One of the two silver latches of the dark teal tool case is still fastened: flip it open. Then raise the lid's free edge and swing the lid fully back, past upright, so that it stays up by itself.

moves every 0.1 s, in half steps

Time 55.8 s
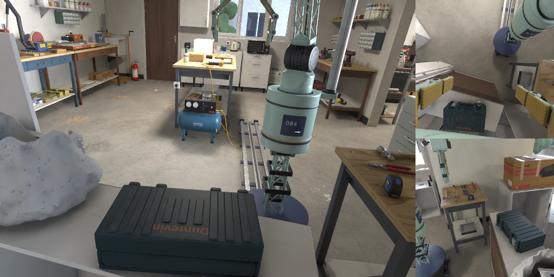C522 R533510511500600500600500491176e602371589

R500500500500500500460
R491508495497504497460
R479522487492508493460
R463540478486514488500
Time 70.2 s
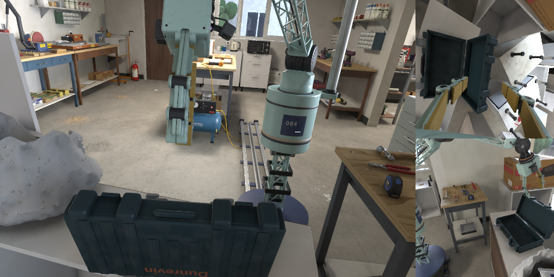C522 R491542366498590456497456410113e554445500

R501492508504498498540
R501502498503500500540
R500504497501500498540
R500500500501500498527
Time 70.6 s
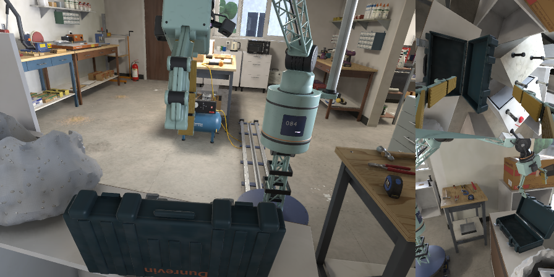C522 R491542366499591458497458410171e554445500

hold
hold
hold
hold
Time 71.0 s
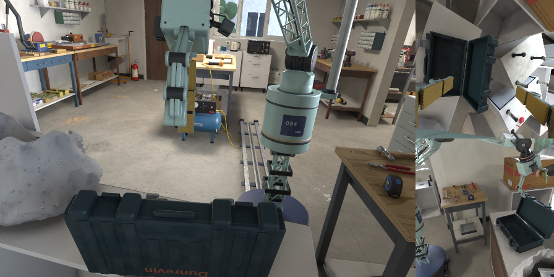C522 R491542366499591458497458409176e554445500

hold
hold
hold
hold
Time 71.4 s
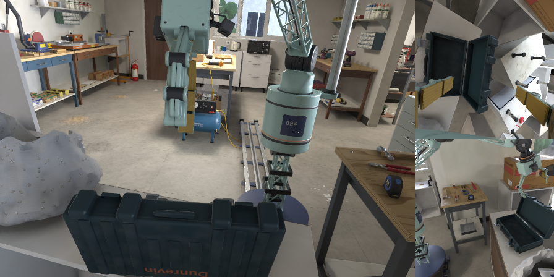C522 R491542366499591458497458409176e554445500

done
